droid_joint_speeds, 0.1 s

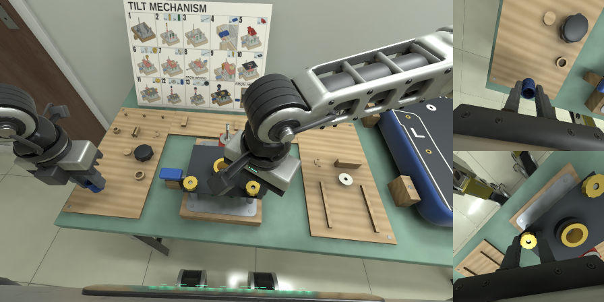R joints 91 25 -102 127 -96 80 -43, 282 -46 103, 0 0 -100, 55 83 0, 29. L joints 99 81 -119 132 -102 74 -125, 299 303 74, 0 0 -100, 3 -100 0, 25. Torso joints 417. Base. Head 2 55. Camera 112 2 471, 57 2 -82, 3 -100 0

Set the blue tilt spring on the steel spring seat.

[-0.05, -0.05, 0.09, -0.03, 0.02, 0.15, 2.11, 0.99, 0.02, 0.01, 0.01, 0.01, 0.02, 0.03, 0.00, 1.00, -0.009, 0.000, 0.000, 0.00, 0.00, 0.00]
